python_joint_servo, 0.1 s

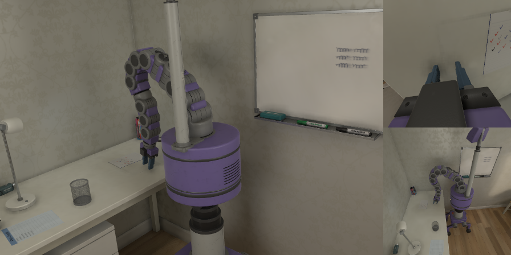R joints 4 19 -1 36 0 -13 -86, 411 -27 780, 28 -3 -96, 95 -10 28, 40. Torso joints 138. Base. Camera -977 1111 1582, 64 -69 -33, -75 -66 -7
arm.servo_j([0.061, 0.333, -0.020, 0.631, 0.002, -0.224, -1.495])
arm.gripper.move(0.040)
torso.move(0.138)
base.move(0.000, 0.000, 0.000)

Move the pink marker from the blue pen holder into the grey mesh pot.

arm.servo_j([0.064, 0.321, -0.016, 0.610, -0.007, -0.160, -1.493])
